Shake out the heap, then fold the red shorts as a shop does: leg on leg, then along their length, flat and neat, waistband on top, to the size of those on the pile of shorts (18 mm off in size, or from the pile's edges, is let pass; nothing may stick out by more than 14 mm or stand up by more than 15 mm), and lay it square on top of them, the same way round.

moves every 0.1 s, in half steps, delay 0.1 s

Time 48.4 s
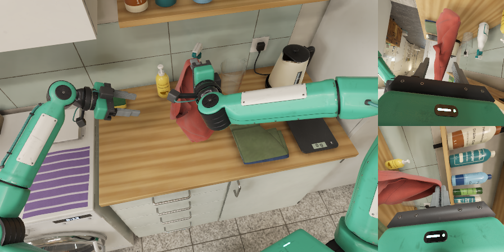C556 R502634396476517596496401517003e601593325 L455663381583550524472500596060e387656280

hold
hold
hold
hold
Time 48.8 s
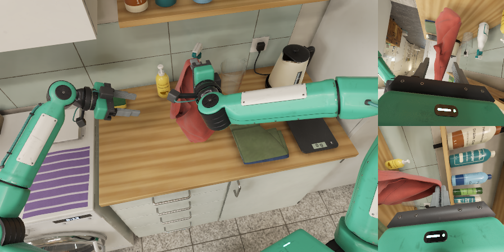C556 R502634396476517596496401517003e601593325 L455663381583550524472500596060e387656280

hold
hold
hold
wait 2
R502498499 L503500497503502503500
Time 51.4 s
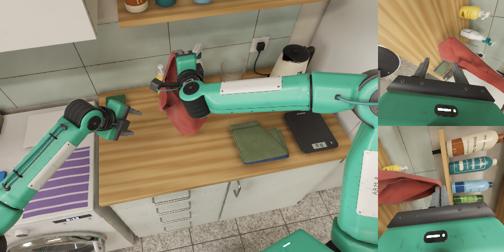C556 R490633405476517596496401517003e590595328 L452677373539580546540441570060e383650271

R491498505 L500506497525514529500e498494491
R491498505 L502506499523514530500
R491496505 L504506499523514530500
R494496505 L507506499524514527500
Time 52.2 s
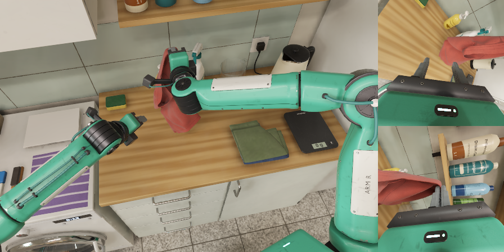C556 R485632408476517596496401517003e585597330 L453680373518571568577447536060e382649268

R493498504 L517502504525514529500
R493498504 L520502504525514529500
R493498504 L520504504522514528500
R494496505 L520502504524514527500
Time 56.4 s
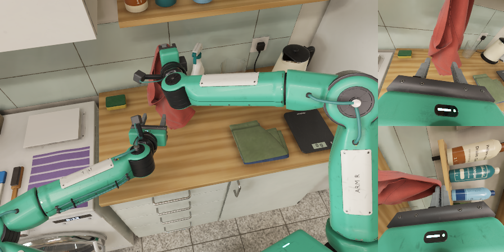C556 R479632412476517596496401516003e579599332 L468678384505534594600500495055e388651280

L515462553500484500500e545474551
L514464546500484500500
L508476527
hold
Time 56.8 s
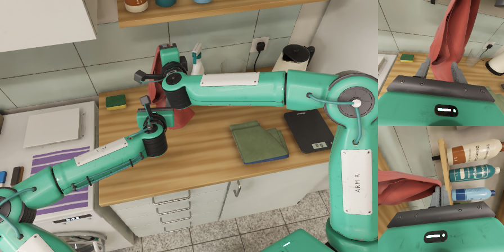C556 R480633412476517596496401517003e579599331 L470671395494534594600500506055e397645290

hold
hold
L503498497
hold
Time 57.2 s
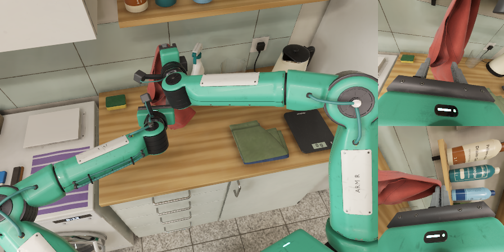C556 R480632412476517596496401516003e579599331 L470671395494534594600500507055e398644291

hold
hold
hold
hold
hold
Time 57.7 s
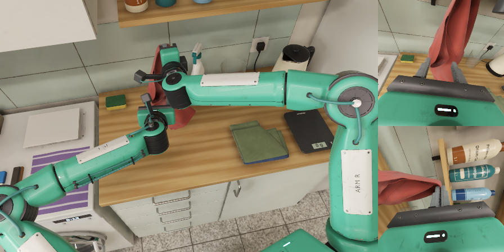C556 R480633412476517596496401517003e579599331 L471671395494534594600500507055e398644291

hold
hold
hold
hold
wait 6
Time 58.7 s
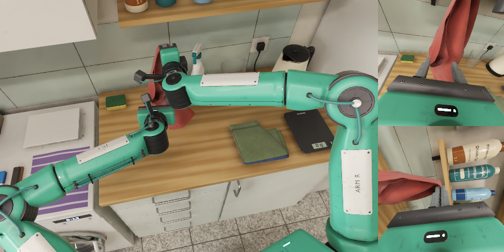C556 R480633412476517596496401517003e579599331 L470671395494534594600500507055e398644291

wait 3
L501498502500498500515
L498502515500494500500
L492504531500488500500
L490506540500486500500
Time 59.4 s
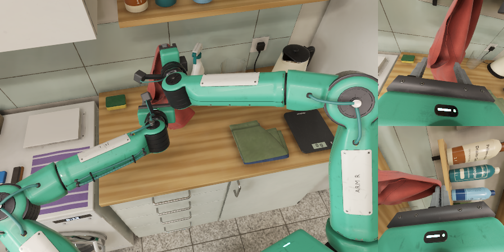C556 R480632412476517596496401516003e579599331 L470671396492534594600500508070e399644292

L490506540501486502500
L492506539501486502500e529500530
L490504535500486500500
L494500521500490500500
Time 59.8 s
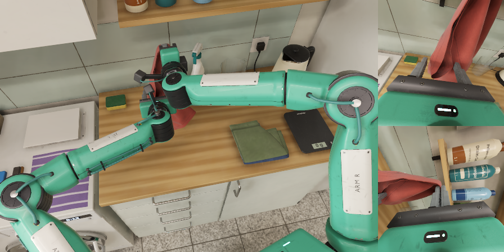C556 R480633412476517596496401517003e579599331 L467673406481534592598500520070e404645298

hold
L502498499
hold
hold
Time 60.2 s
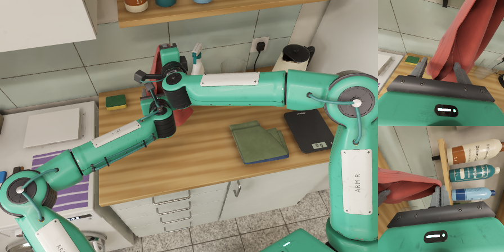C556 R480633412476517596496401517003e579599331 L466673408478534592597500523070e406645300

hold
hold
hold
hold
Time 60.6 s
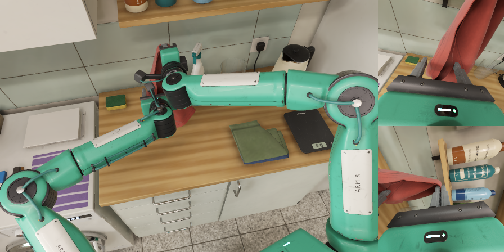C556 R480632412476517596496401517003e579599331 L467673408479534592597500523070e406645300

hold
hold
L503498497500500500460
L503498497500500500460
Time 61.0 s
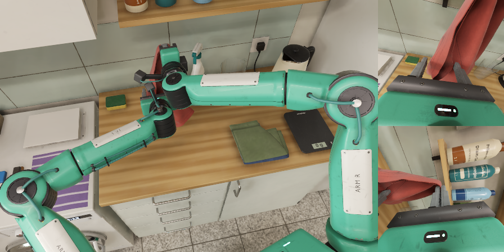C556 R480632412476517596496401517003e579599331 L466673408479534592597500523070e406645300

L503498497500500500460
L502498499500500500490
L502498499500500500490
L500498497500500500490
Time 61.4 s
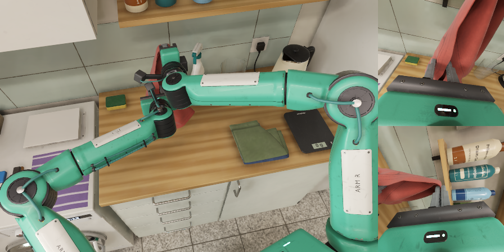C556 R480632412476517596496401517003e579599331 L467673408479534592597500523030e406645300

L502498496500500500491
L503498497500500500492
L503498497501500502492
L502498499501500502493
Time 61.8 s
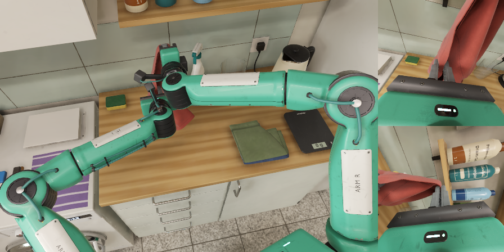C556 R480632412476517596496401517003e579599331 L467673408479534591597500523013e406645300

L502498499500500500493
L502496499500500500494
hold
hold
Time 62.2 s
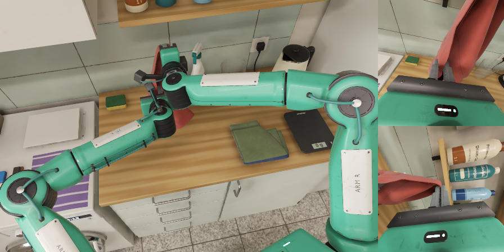C556 R480633412476517596496401517003e579599331 L466673408478534592597500523013e406645300

L503498497
hold
hold
hold
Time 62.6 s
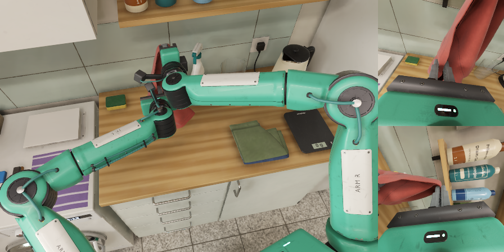C556 R480632412476517596496401517003e579599331 L467673408478534592597500523013e406645300

hold
hold
hold
hold
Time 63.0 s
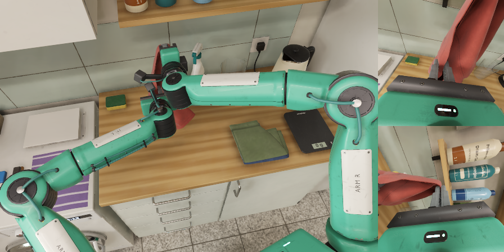C556 R480632412476517596496401517003e579599331 L467673408478534592597500523013e406645300

L500498497
hold
hold
hold
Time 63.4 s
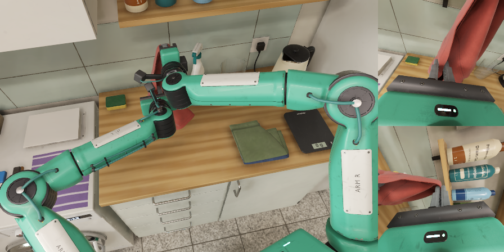C556 R480633412476517596496401517003e579599331 L466673408478534592597500523013e406646300

hold
hold
hold
hold
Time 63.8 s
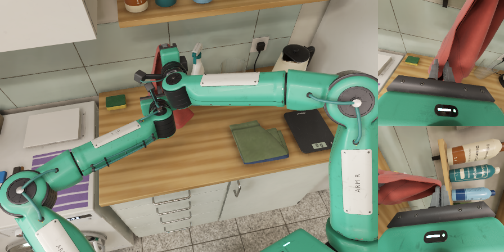C556 R480633412476517596496401517003e579599331 L466673408478534592597500523013e406646300

hold
hold
hold
hold
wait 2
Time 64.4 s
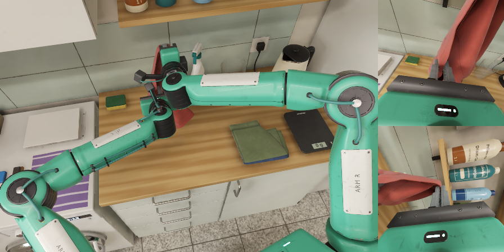C556 R480633412476517596496401517003e579599331 L466673408478534592597500523013e406646300

hold
hold
hold
hold
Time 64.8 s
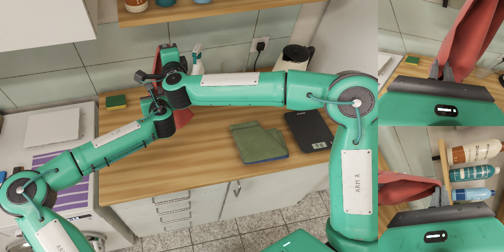C556 R480633412476517596496401517003e579599331 L466673408478534592597500523013e406646300

hold
hold
hold
hold
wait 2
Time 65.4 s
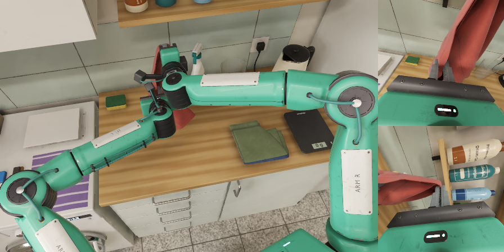C556 R480633412476517596496401517003e579599331 L466673408478534592597500523013e406646300

hold
hold
hold
hold
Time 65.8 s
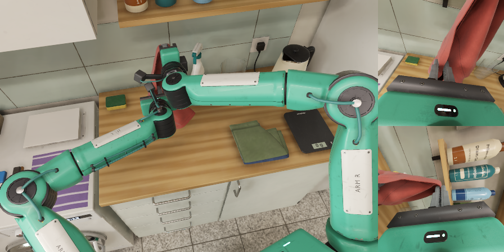C556 R480633412476517596496401517003e579599331 L466673408478534592597500523013e406646300

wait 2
L502496499500500500540
L502496499500500500540
L502498499500500500540
hold
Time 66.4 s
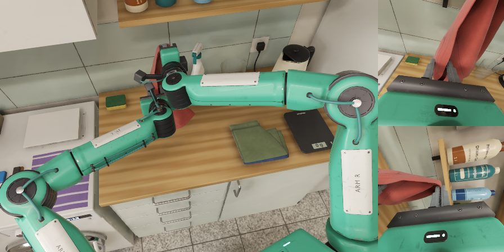C556 R480633412476517596496401517003e579599331 L466673408479534592597500523031e406645300

L503498497
hold
hold
hold
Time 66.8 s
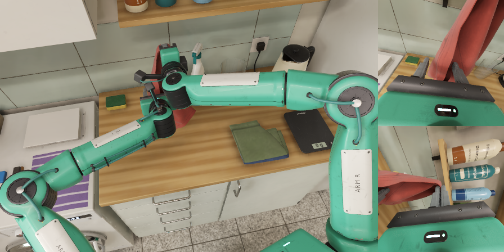C556 R480633412476517596496401517003e579599331 L466673408479534592597500523060e406646300

hold
hold
hold
L500498500500496500500
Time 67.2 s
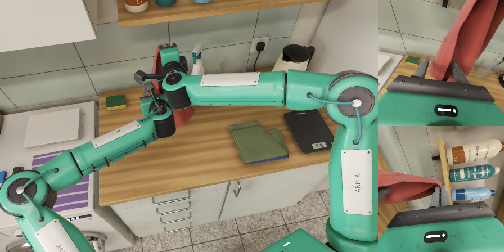C556 R480632412476517596496401517003e579599331 L466673408479534592597500523060e406645300

L497500503500492500500
L494500505500486500500
L491500508500482500500
L492500509500480500500
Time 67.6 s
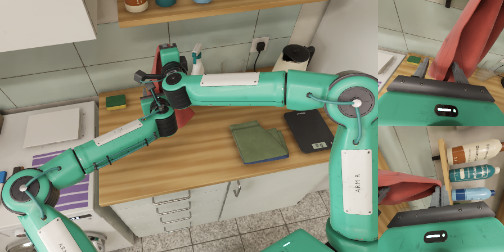C556 R480632412476517596496401517003e579599331 L465674409473534590596500528060e408646302

L491502508500478500500
L494502505500482500500e526498520
L497500503500488500500e520496514
hold
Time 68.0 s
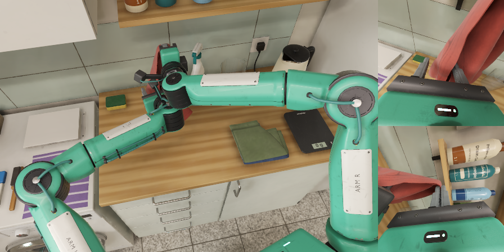C556 R480633412476517596496401517003e579599331 L463674411461534585591500542060e413645306

hold
L499496498
hold
L500498497
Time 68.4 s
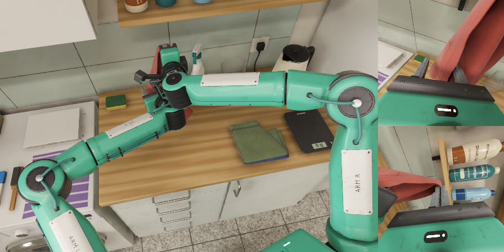C556 R480632412476517596496401517003e579599331 L463674412459534585590500544060e414645307

hold
hold
hold
hold
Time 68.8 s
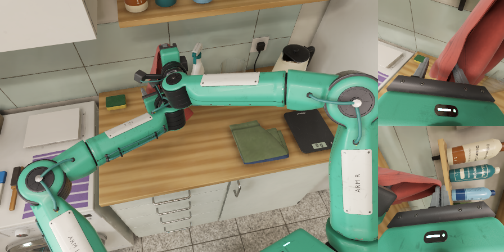C556 R480632412476517596496401517003e579599331 L463674412459534585590500544060e414645307

hold
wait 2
L502498496501492502460
L500498494501486502460
L502500496500484500460
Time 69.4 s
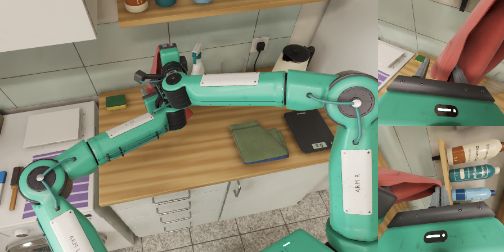C556 R480632412476517596496401516003e579599331 L463674411456534583588500547046e414645307

L502500496500484500464
L500500494500484500500
L500500494500486500500
L500498494500490500500
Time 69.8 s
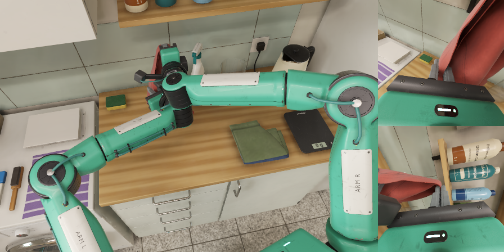C556 R480633412476517596496401517003e579599331 L462675411448534578583500555012e419645310

hold
L500498497
hold
hold
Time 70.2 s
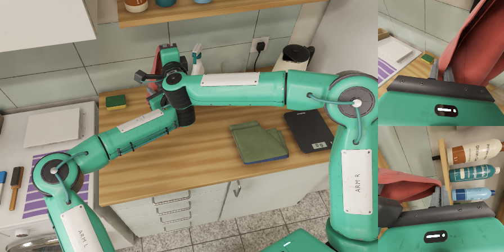C556 R480633412476517596496401517003e579599331 L462675411444534576581500559012e420645311

hold
hold
hold
hold
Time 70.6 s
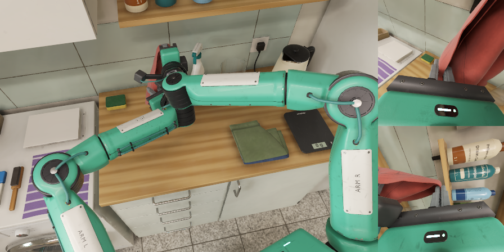C556 R480633412476517596496401517003e579599331 L462675411445534576581500559012e420645311

hold
hold
hold
hold
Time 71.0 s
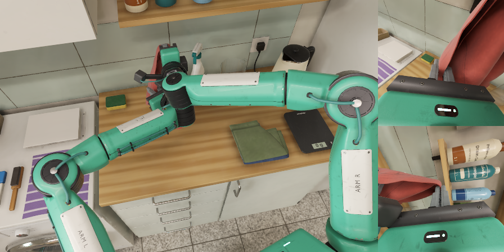C556 R480633412476517596496401517003e579599331 L462675411445534576581500559012e420645311

hold
hold
hold
hold
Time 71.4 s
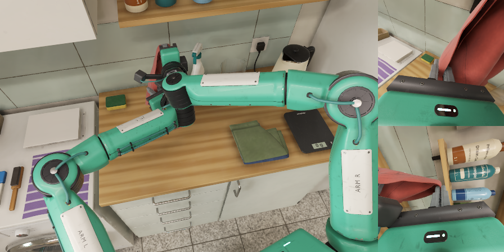C556 R480633412476517596496401517003e579599331 L462675411445534576581500559012e420645311

hold
hold
hold
hold
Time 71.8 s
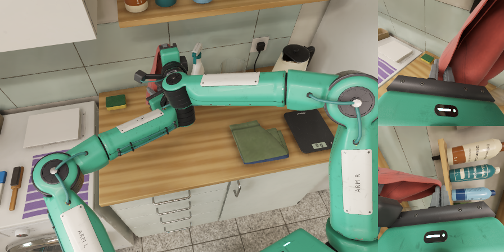C556 R480633412476517596496401517003e579599331 L462675411445534576581500559012e420645311

hold
hold
hold
hold
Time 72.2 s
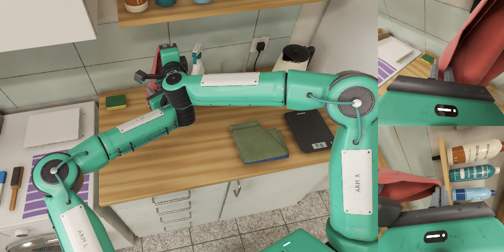C556 R480633412476517596496401517003e579599331 L462675411445534576581500559012e420645311

hold
hold
hold
hold
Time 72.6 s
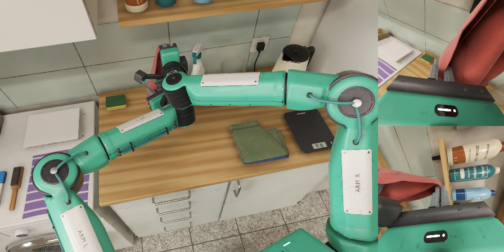C556 R480633412476517596496401517003e579599331 L462675411445534576581500559012e420645311

hold
hold
hold
hold
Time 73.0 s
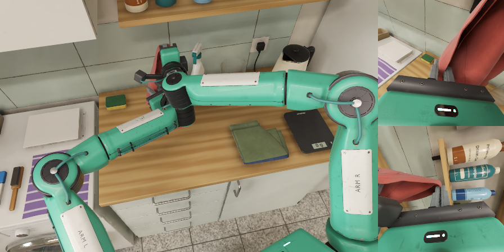C556 R480633412476517596496401517003e579599331 L462675411445534576581500559012e420645311

hold
hold
hold
hold
hold
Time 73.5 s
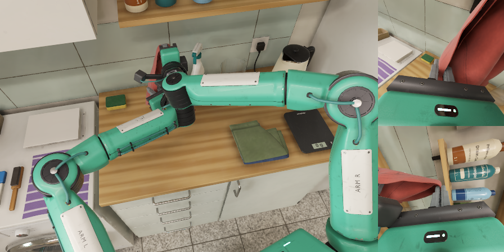C556 R480633412476517596496401517003e579599331 L462675411445534576581500559012e420645311

hold
hold
hold
hold
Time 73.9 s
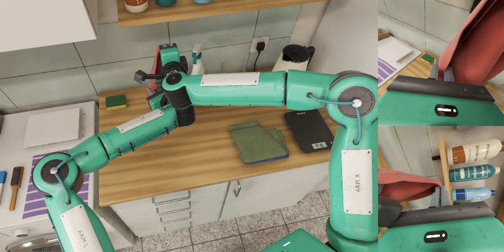C556 R480633412476517596496401517003e579599331 L462675411445534576581500559012e420645311

hold
hold
hold
hold
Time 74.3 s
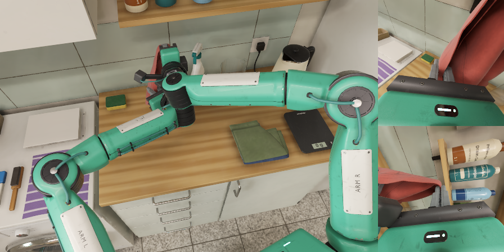C556 R480633412476517596496401517003e579599331 L462675411445534576581500559012e420645311

hold
hold
hold
hold
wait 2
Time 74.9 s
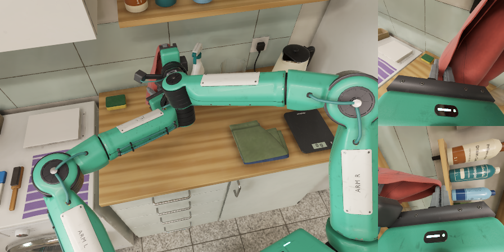C556 R480633412476517596496401517003e579599331 L462675411445534576581500559012e420645311

L500496497500502503500
R503496497 L497494497497504505500
R506496498 L490488495495506512500
R507498496 L483484493493508517500e492480488
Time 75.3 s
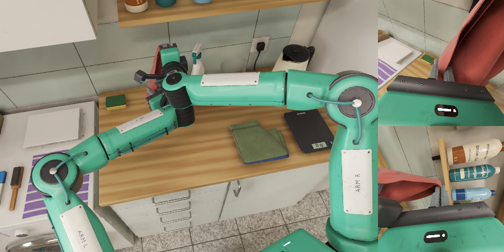C556 R480633412476517596496401517003e579599331 L462674410445533576581501558012e420645311

R510498496 L479478491491512523500
R510498496 L478472490490514528500
R511498498 L480470489489516530500
R511498498 L478470487489516530500
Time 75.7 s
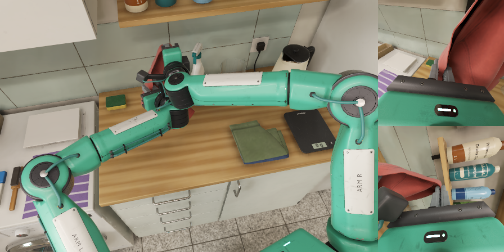C556 R481632412476517596496401516003e580599331 L458671410446530578584516552012e417640307

R511498498 L480470489488516532500
R512498495 L480468489488514532500e488468474
R512498495 L485466489488516532500
R513496497 L487466488489516530500
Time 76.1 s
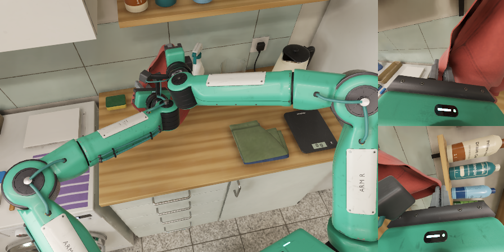C556 R483633412476517596496401516003e582598331 L453665407449525583582542538012e413634301

R513496497 L488468489489516530500
R513496497 L491468489488516532500
R513498497 L494466490488516532500e493470474
R513498497 L496466490488516532500e496468474
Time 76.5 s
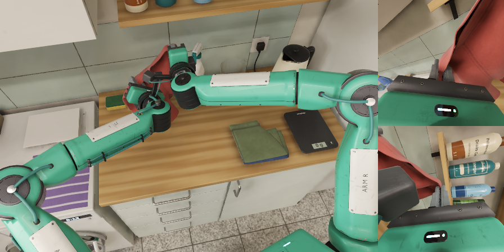C556 R485632412476517596496401517003e584598331 L450659406454521586575560526012e410628295

R513498494 L496466490488516532500
R513498494 L498466489488516532500
R513498497 L498464489489516530500
R513498497 L499464487489516530500
